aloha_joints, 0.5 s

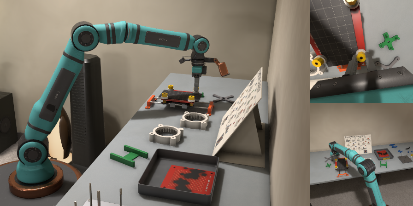R joints -1 22 78 0 79 26, 879 7 90, 0 0 -100, 42 91 0, 24. Base. Camera 227 -1702 687, 23 91 -35, 97 -24 2
[-0.009, 0.387, 1.366, -0.003, 1.383, 0.446, 0.22, 0.000, 0.000, 0.000]

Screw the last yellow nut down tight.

[-0.010, 0.386, 1.368, -0.002, 1.385, 1.666, 0.17, 0.000, 0.000, 0.000]
